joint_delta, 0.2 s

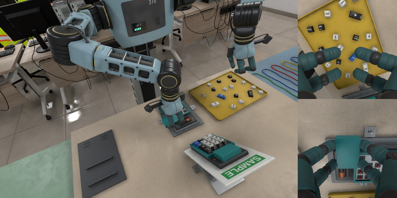R joints 97 24 -111 86 -82 73 59, 505 -92 57, -1 -1 -100, -100 0 1, 33, tips 19 -24 130, 19 25 131, -19 25 131, -19 -24 131. L joints 106 53 -108 109 -92 87 33, 470 247 131, 7 16 -98, 93 -37 0, 17, tips 19 17 109, 19 -16 109, -19 -16 109, -19 16 109. Torso joints 699. Base. Camera 817 -248 543, -67 18 -72, 39 91 -13

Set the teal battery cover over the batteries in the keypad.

R491419505436514498517485t500509497i500484495m500485495r500515495 L501500501500501501500501t500500500i500500500m500500500r500500500 T499 B500500500
